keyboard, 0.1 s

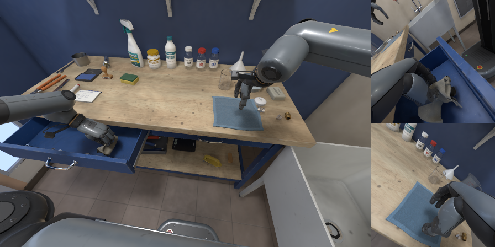R 208 332 407, 1 100 0, 13 0 99, 50, tips 17 13 124, 26 79 125, 6 80 125, -16 80 121. L -377 545 346, 4 100 -1, -100 4 9, 1, tips 17 -41 121, 24 -57 124, 6 -59 124, -13 -55 121. Camera 625, 0 76 65, 100 0 0

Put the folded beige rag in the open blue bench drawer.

L> a7 r13 w1 x1 thumb 0 -1 1
